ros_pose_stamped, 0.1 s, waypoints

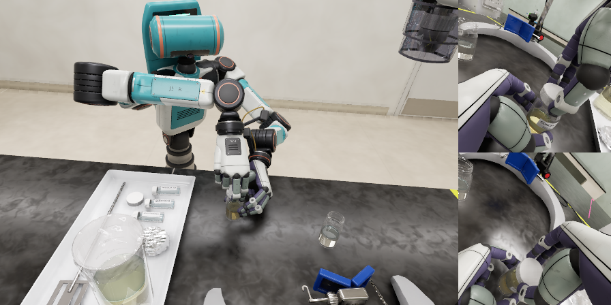R 647 -237 89, 0 0 -100, 83 -56 0, 35, tips 16 18 122, 24 68 123, 6 69 123, -8 28 67, -17 31 58. L 647 -232 35, -4 -90 -42, -100 4 0, 37, tips 16 -17 122, 24 -69 123, 7 -70 123, -8 -29 64, -17 -31 56. Camera 996 -593 557, -59 55 -58, 66 75 4
right_pose: {position: {x: 0.6472, y: -0.2375, z: 0.0890}, orientation: {x: 0.884, y: 0.467, z: 0.001, w: 0.001}}
right_gripper: {position: 0.0354}
right_thumb: {thumb_x: 0.0157, thumb_y: 0.0182, thumb_z: 0.1218}
right_index: {index_x: 0.0238, index_y: 0.0681, index_z: 0.1229}
right_middle: {middle_x: 0.0055, middle_y: 0.0690, middle_z: 0.1228}
right_ring: {ring_x: -0.0082, ring_y: 0.0284, ring_z: 0.0670}
right_little: {little_x: -0.0168, little_y: 0.0309, little_z: 0.0577}
left_pose: {position: {x: 0.6472, y: -0.2317, z: 0.0354}, orientation: {x: 0.584, y: -0.609, z: 0.371, w: 0.388}}
left_gripper: {position: 0.0368}
left_thumb: {thumb_x: 0.0160, thumb_y: -0.0174, thumb_z: 0.1220}
left_index: {index_x: 0.0235, index_y: -0.0688, index_z: 0.1227}
left_middle: {middle_x: 0.0065, middle_y: -0.0695, middle_z: 0.1229}
left_ring: {ring_x: -0.0080, ring_y: -0.0289, ring_z: 0.0641}
left_little: {little_x: -0.0171, little_y: -0.0313, little_z: 0.0564}

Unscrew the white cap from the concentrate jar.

right_pose: {position: {x: 0.6480, y: -0.2357, z: 0.0896}, orientation: {x: 0.699, y: 0.715, z: 0.001, w: 0.001}}
right_gripper: {position: 0.0205}
right_thumb: {thumb_x: 0.0158, thumb_y: 0.0374, thumb_z: 0.1177}
right_index: {index_x: 0.0228, index_y: 0.0595, index_z: 0.1210}
right_middle: {middle_x: 0.0054, middle_y: 0.0596, middle_z: 0.1199}
right_ring: {ring_x: -0.0082, ring_y: 0.0284, ring_z: 0.0640}
right_little: {little_x: -0.0158, little_y: 0.0309, little_z: 0.0567}
left_pose: {position: {x: 0.6477, y: -0.2312, z: 0.0357}, orientation: {x: 0.577, y: -0.616, z: 0.366, w: 0.392}}
left_gripper: {position: 0.0227}
left_thumb: {thumb_x: 0.0166, thumb_y: -0.0387, thumb_z: 0.1168}
left_index: {index_x: 0.0224, index_y: -0.0588, index_z: 0.1209}
left_middle: {middle_x: 0.0062, middle_y: -0.0595, middle_z: 0.1198}
left_ring: {ring_x: -0.0082, ring_y: -0.0292, ring_z: 0.0627}
left_little: {little_x: -0.0166, little_y: -0.0313, little_z: 0.0572}
